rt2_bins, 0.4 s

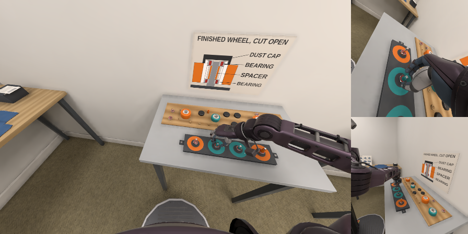R 383 -187 904, 0 0 -100, 58 81 0, 24, tips 13 21 105, 20 58 105, 5 57 105, -9 34 53, -19 33 47. Base. Camera 129 -2 1362, 66 1 -75, 1 -100 0

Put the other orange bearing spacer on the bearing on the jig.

0 169 128 142 128 128 72 180 128 128 128 128 128 128 128 128 128 128 128 129 129 128 129 128 128 128
